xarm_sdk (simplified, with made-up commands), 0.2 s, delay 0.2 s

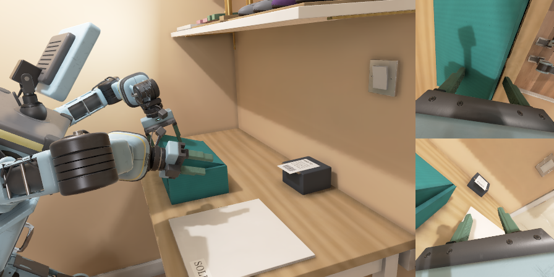R 589 -199 158, 95 -2 -31, 24 -57 78, 57. L 529 86 145, 23 0 -97, -97 1 -23, 85. Base. Camera 374 -1034 504, 25 92 -30, 95 -29 -9
right.set_servo_cartesian([588.7, -199.2, 158.3, 111.9, -32.6, 76.4])
right.set_gripper_position(443)
left.set_servo_cartesian([529.4, 85.8, 144.9, -166.9, -0.1, -90.6])
left.set_gripper_position(655)
base.move(0.0, 0.0, 0.0)

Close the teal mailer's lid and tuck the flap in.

right.set_servo_cartesian([611.3, -207.4, 161.2, 113.5, -17.1, 84.1])
left.set_servo_cartesian([522.3, 86.3, 124.7, -176.5, -0.1, -90.6])
left.set_gripper_position(651)
base.move(-0.2, -0.2, 0.0)
